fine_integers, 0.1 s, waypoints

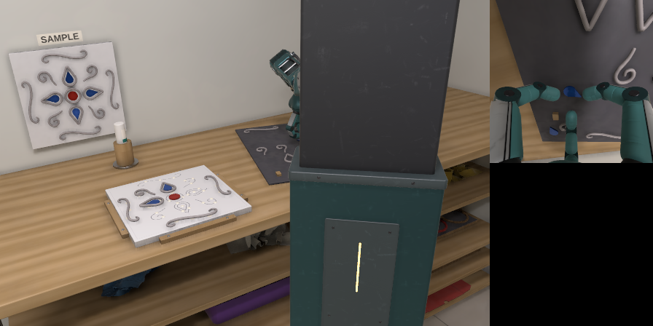R 534 167 25, 8 4 -100, 7 100 4, 39, tips 0 -28 136, 24 14 136, -24 14 136. Base. Camera -808 30 538, 89 22 -41, 22 -97 -4
53393,16667,2522,1039,30612,615,3931,0,-2806,13612,2419,1397,13643,-2415,1394,13617,0,0,0

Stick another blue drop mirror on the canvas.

53443,16418,2077,909,31320,-30,3906,0,-2800,13612,2366,1377,13637,-2417,1407,13609,-21,-1,-4
